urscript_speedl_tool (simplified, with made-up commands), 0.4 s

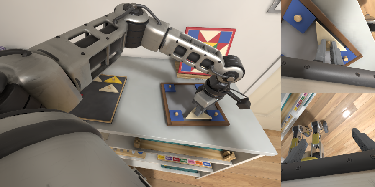R 378 193 -84, 0 100 0, 78 0 -63, 110. L 239 397 263, 0 100 0, -86 0 -52, 12. Base. Head 39 47. Camera 1252, 0 74 68, 100 0 0

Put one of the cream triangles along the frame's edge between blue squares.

right: speedl(in_tool([0.000, 0.000, 0.000, 0.00, 0.00, 0.00]), a=5)
right: rq_move(0)
left: speedl(in_tool([0.004, 0.001, 0.036, 0.00, 0.00, 0.00]), a=5)
left: rq_move(254)
set_base([0.000, 0.000, 0.000])
set_head([0.00, 0.00])
